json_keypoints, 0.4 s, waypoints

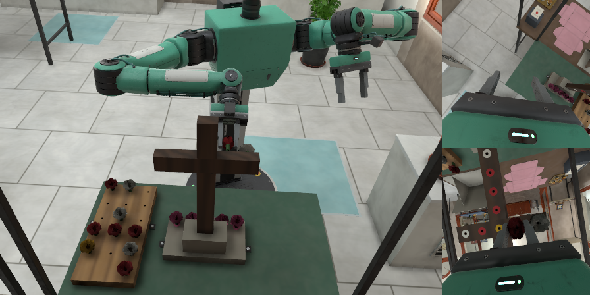R 624 -280 1196, 85 -31 -42, 34 94 0, 33. L 633 99 1303, 50 5 -87, 9 -100 0, 72. Base. Camera 1352 -564 1845, -72 26 -65, 31 95 4
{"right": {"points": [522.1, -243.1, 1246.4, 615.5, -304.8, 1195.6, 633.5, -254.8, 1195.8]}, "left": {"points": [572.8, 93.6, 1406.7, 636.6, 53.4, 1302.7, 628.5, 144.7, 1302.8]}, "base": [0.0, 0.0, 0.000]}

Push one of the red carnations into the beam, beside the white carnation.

{"right": {"points": [537.6, -250.5, 1246.6, 632.5, -308.4, 1195.8, 647.9, -264.6, 1195.9]}, "left": {"points": [572.8, 94.8, 1406.5, 636.4, 53.6, 1302.8, 629.2, 145.0, 1302.6]}}
